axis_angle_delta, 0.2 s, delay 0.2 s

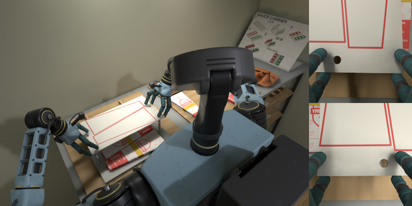R 461 -137 920, 1 49 -87, 100 -1 1, 90, tips 19 -53 131, 19 53 131, -19 53 130, -19 -53 131. L 465 199 921, 1 -49 -87, -100 1 -2, 89, tips 19 53 131, 19 -52 131, -19 -52 131, -19 53 131. Base. Camera -144 270 1562, 64 -42 -64, -58 -81 -4

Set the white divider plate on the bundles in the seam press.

right position: -7.9 0.5 -0.9; rotation: 0.53 0.85 -0.04 0.7; thumb: 0.0 0.0 0.0; index: 0.0 0.0 0.0; middle: 0.0 0.0 0.0; ring: 0.0 0.2 0.1
left position: -7.9 -0.3 -0.9; rotation: -0.60 0.77 -0.19 1.0; gripper: 8.9; thumb: 0.0 0.0 0.0; index: 0.0 -0.1 0.0; middle: 0.0 -0.2 0.0; ring: 0.0 -0.1 0.0
base: 0.0 0.0 0.0
